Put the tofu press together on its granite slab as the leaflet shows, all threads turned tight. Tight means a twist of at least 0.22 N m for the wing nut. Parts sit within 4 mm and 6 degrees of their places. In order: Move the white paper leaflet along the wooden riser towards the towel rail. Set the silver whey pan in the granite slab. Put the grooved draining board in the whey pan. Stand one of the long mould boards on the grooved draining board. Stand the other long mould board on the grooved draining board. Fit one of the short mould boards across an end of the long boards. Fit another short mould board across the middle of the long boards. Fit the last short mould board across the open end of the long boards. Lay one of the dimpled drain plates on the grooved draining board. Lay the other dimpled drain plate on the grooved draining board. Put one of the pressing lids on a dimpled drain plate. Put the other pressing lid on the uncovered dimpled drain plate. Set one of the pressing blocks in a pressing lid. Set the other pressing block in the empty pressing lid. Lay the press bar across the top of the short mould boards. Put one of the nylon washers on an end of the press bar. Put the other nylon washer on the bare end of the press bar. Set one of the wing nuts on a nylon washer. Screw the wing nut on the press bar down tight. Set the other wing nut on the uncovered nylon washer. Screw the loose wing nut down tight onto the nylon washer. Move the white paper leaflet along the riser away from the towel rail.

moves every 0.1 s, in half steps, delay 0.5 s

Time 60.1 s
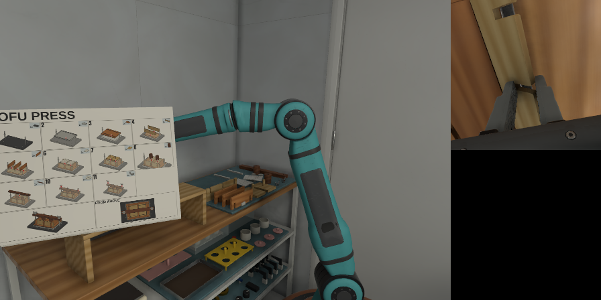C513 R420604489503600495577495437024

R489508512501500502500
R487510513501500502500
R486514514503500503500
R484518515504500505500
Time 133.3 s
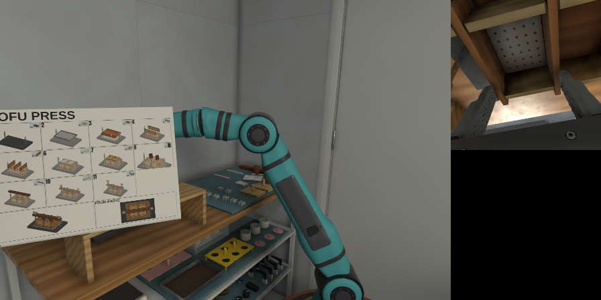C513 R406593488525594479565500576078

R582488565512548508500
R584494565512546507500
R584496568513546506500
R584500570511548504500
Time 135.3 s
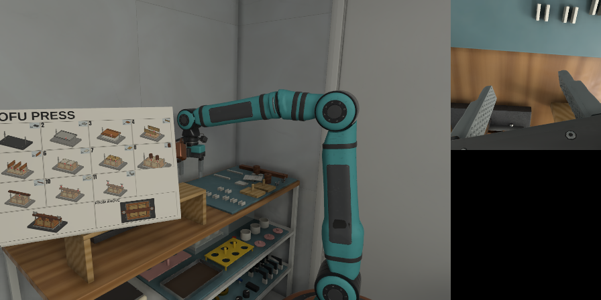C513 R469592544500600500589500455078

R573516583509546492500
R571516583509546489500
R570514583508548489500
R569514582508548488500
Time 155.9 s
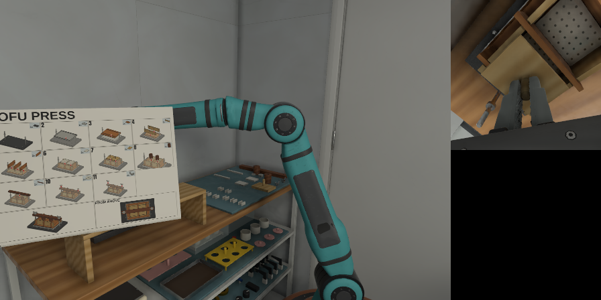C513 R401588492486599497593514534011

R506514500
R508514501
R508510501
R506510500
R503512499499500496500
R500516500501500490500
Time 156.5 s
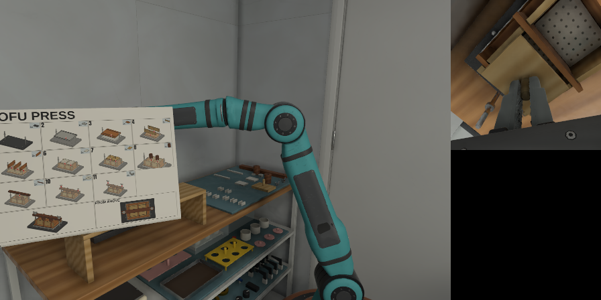C513 R401589492486599497593514534011

R498524499504500482500
R498532499506500479500
R499536497505500481500
R500536500
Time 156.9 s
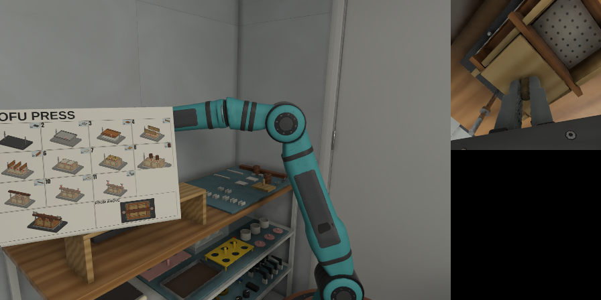C513 R402592492486599497593514534011

R503530499500500494500
R503524499501500498500
R503514499
R503510499
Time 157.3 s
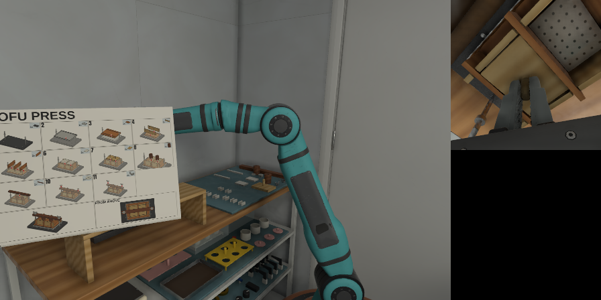C513 R402597492496600499594504534011

R502504501
hold
hold
hold
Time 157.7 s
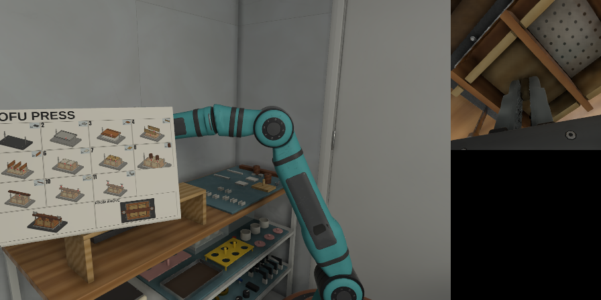C513 R401602492500600500594500534011

R503498499500500500511
hold
hold
hold
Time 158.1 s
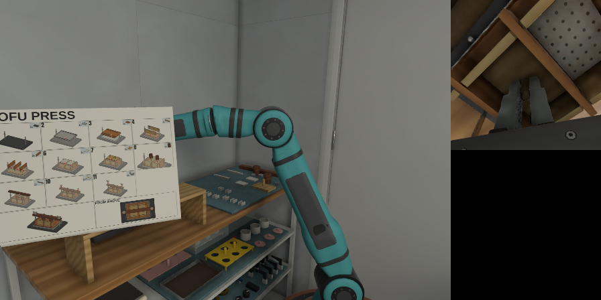C513 R401603492500600500594500534011

R502490501
R502462501
R506428502
R522398510
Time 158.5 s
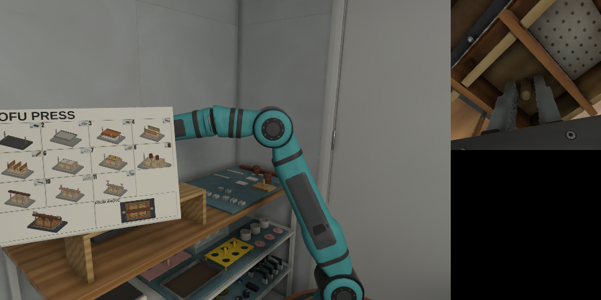C513 R401604492500600500594500534022

R543390522
R572406541500502500500
R595430556500504500500
R613458565500506500500
R619478566500508500500
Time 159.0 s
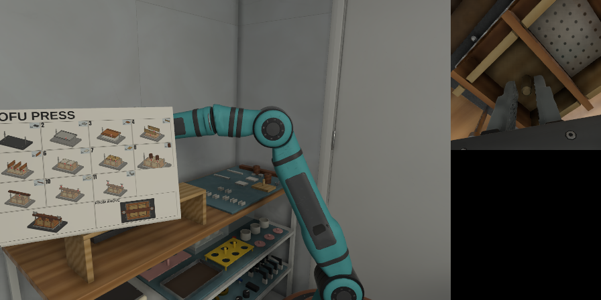C513 R401597492500600500594500534022

R622494568
R622504570502506501500
R623510569502506501500
R623512568501508498500
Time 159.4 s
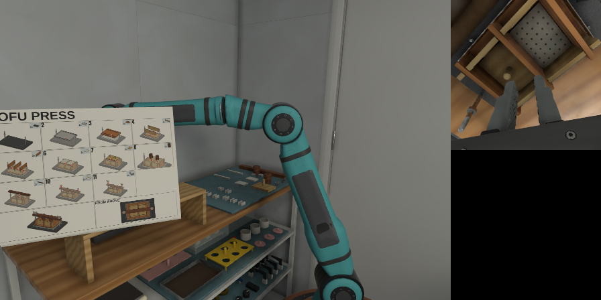C513 R413582499500600500594500533022

R621516568501508498500
R620518568501508498504
R620520567
R621520566500506500500
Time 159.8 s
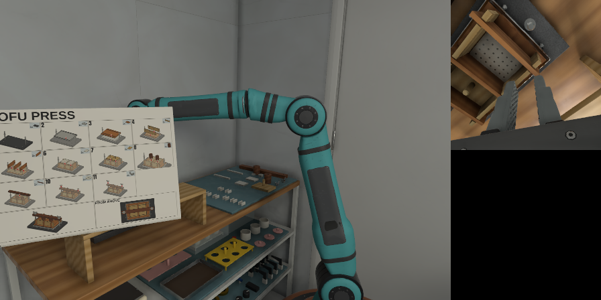C513 R433582511499600500595501530022

R623520567500506500500
R623522568500508500500
R621520569
R622520567502506499500
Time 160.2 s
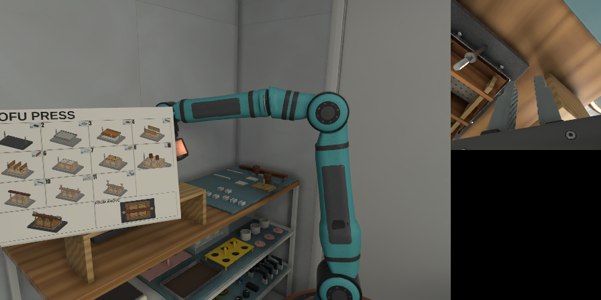C513 R453585522500600500597500525026

R620518568502506498500
R621520567502508498500
R621518568500508498500
R621520568500508498500
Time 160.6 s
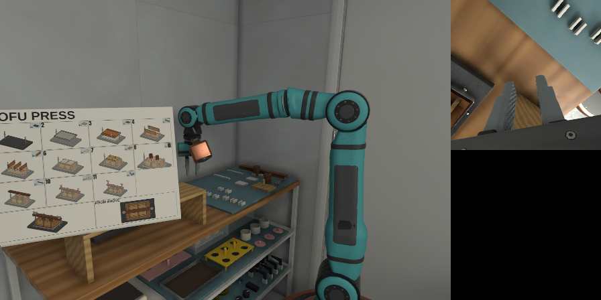C513 R474589534499600500598501522026

R622518569
R620518569502506500500
R620516570502506500500
R621516570502508498500
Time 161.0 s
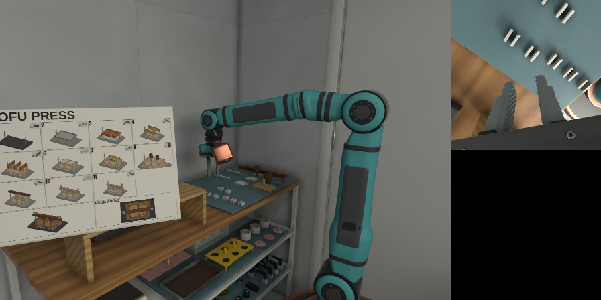C513 R494593545499600500598501519026

R619518570500508498500
R620518571500508498500
R618520571500506498500
R613520565502506498500
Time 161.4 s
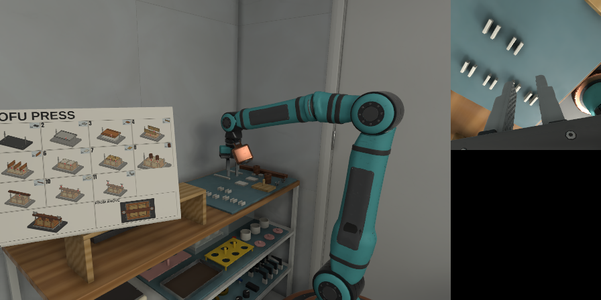C513 R514596557499600500599501515026

R580514547
R542508524
hold
R502498500
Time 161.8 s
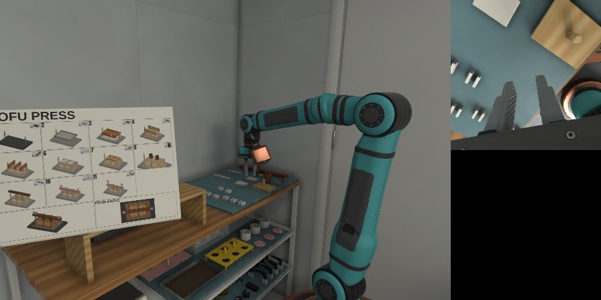C513 R534600569499600499599501511026

hold
hold
hold
R498498498
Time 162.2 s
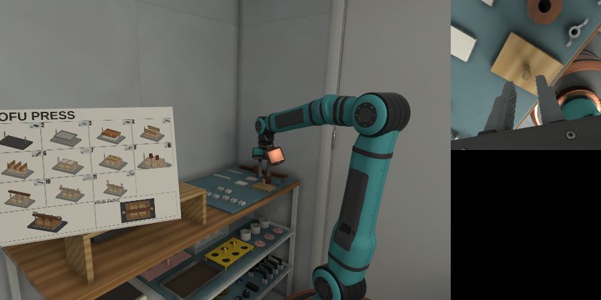C513 R547602576499600500600501509026

hold
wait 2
R500520500
R500538500
R500548500
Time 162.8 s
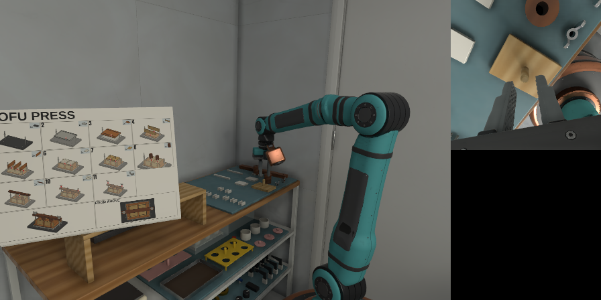C513 R547602576500600500600500509026

R500540498
R500528498
R500520498
hold
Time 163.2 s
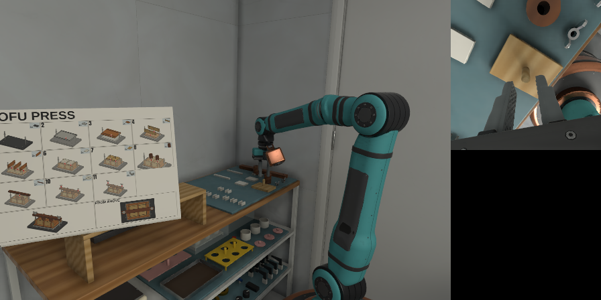C513 R547605576500600500600500509026

hold
hold
R502498498500500500474
hold
